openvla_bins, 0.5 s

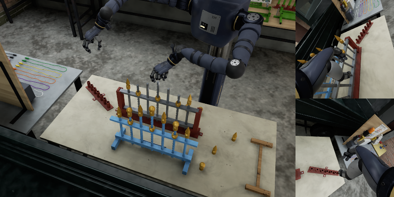R -314 -288 1454, 1 70 71, -93 28 -26, 40, tips 15 19 124, 24 74 125, 6 74 125, -10 41 66, -22 40 59. L 68 -115 1482, -6 73 68, 98 -10 18, 43, tips 15 -18 124, 24 -76 125, 6 -76 126, -10 -40 66, -21 -39 59. Base. Camera 1252, -1 -70 -71

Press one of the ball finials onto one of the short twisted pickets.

128 128 128 128 128 128 107 128 128 128 128 128 128 128 128 128 128 128 128 128 128 128 201 174 174 130 129 127 114 128 128 128 128 128 128 128 128 128 128 128 128 128 128 128 128 128 128
